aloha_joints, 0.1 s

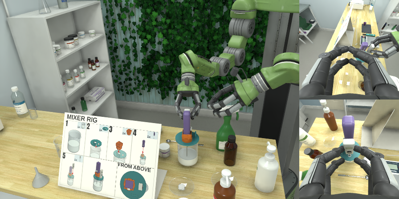R joints -6 26 49 44 53 -96 91, 748 -23 206, 55 46 -70, 63 -77 -1, 18, tips 18 -17 146, 18 18 146, -18 20 146, -18 -20 146. L joints 10 54 43 18 77 -100 67, 796 138 326, 51 -64 -57, -78 -63 0, 0, tips 18 5 146, 18 -8 146, -18 -7 145, -18 6 145. Torso joints 736. Base. Camera 1424 572 769, -56 -69 -47, -75 66 -7
[0.170, 0.939, 0.753, 0.308, 1.342, -1.737, 1.170, 0.00, 0.018, 0.005, 0.146, 0.018, -0.008, 0.146, -0.018, -0.007, 0.145, -0.018, 0.006, 0.145, -0.113, 0.462, 0.858, 0.772, 0.918, -1.680, 1.588, 0.15, 0.018, -0.017, 0.146, 0.018, 0.018, 0.146, -0.018, 0.020, 0.146, -0.018, -0.020, 0.146, 0.736, 0.000, 0.000, 0.000]

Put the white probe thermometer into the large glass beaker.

[0.170, 0.939, 0.754, 0.308, 1.342, -1.737, 1.171, 0.00, 0.018, 0.002, 0.145, 0.018, -0.005, 0.145, -0.018, -0.003, 0.144, -0.018, 0.003, 0.144, -0.113, 0.426, 0.834, 0.788, 0.898, -1.626, 1.548, 0.03, 0.018, -0.002, 0.140, 0.018, -0.002, 0.138, -0.018, 0.021, 0.147, -0.018, -0.021, 0.147, 0.736, 0.000, 0.000, 0.000]
